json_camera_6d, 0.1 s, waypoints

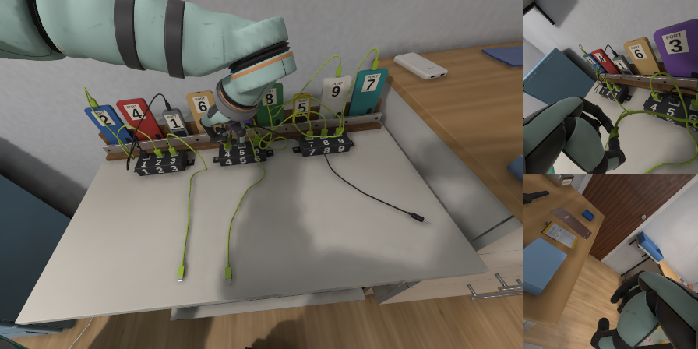R 411 37 213, 8 64 76, 96 16 -24, 15, tips 14 20 91, 14 59 92, 6 36 62. L -64 -58 426, 15 59 80, 94 15 -30, 2, tips 14 -28 90, 17 -48 91, 5 -37 54. Base. Head 16 33. Camera 435, -8 -64 -76
{"right": {"position": [0.411, 0.037, 0.213], "rotation": [0.276, -0.750, 0.601, 0.958, 0.162, -0.238], "gripper": 0.015, "thumb": [0.014, 0.020, 0.091], "index": [0.014, 0.059, 0.092], "middle": [0.006, 0.036, 0.062]}, "left": {"position": [-0.064, -0.058, 0.426], "rotation": [0.296, -0.796, 0.529, 0.943, 0.154, -0.296], "gripper": 0.002, "thumb": [0.014, -0.028, 0.090], "index": [0.017, -0.048, 0.091], "middle": [0.005, -0.037, 0.054]}, "base": [0.000, 0.000, 0.000], "head": [0.281, 0.575]}

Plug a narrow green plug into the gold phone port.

{"right": {"position": [0.412, 0.037, 0.213], "rotation": [0.272, -0.758, 0.593, 0.958, 0.159, -0.237], "gripper": 0.015, "thumb": [0.015, 0.020, 0.091], "index": [0.015, 0.059, 0.092], "middle": [0.006, 0.036, 0.063]}, "left": {"position": [-0.103, -0.115, 0.418], "rotation": [0.281, -0.931, 0.231, 0.933, 0.209, -0.293], "gripper": 0.001, "thumb": [0.017, -0.045, 0.081], "index": [0.019, -0.032, 0.081], "middle": [0.005, -0.038, 0.052]}, "base": [0.000, 0.000, 0.000], "head": [0.279, 0.575]}
